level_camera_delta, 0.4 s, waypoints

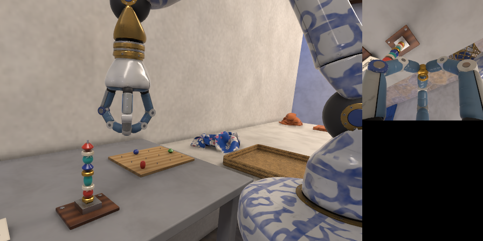R -105 108 441, 0 100 0, 95 0 -30, 13, tips 0 -15 131, 13 7 132, -12 7 132. Base. Camera 272, 1 16 99, 100 -7 0

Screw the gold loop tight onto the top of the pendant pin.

R442488483500469501487t500503498i494497496m506497496 B500500500
